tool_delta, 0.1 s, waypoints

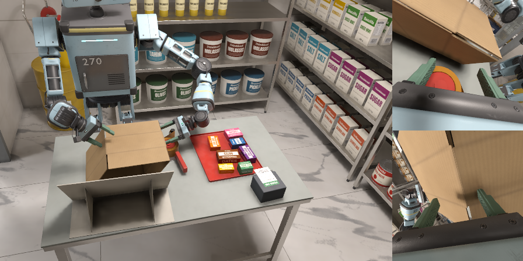R -360 946 1117, 70 69 18, -68 72 -15, 80. L -97 1015 1254, -90 38 -22, -33 -26 91, 87. Base. Camera 1124, 4 61 79, 100 -6 0

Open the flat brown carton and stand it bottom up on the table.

R506523471545496512500 L518474505494513455490 B500500500
